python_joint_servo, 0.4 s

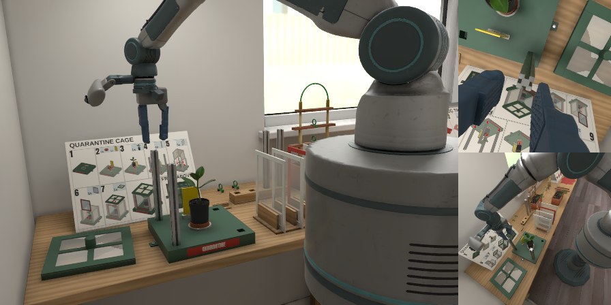R joints -54 54 70 0 56 29, 437 558 291, 0 0 -100, -43 90 0, 33. Torso joints 344. Base. Camera -646 294 477, 98 3 -21, 2 -100 -3
arm.servo_j([-0.941, 0.941, 1.219, -0.002, 0.972, 0.499])
arm.gripper.move(0.033)
torso.move(0.344)
base.move(0.000, 0.000, 0.000)

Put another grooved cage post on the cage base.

arm.servo_j([-0.812, 0.900, 1.241, -0.001, 1.041, 0.369])
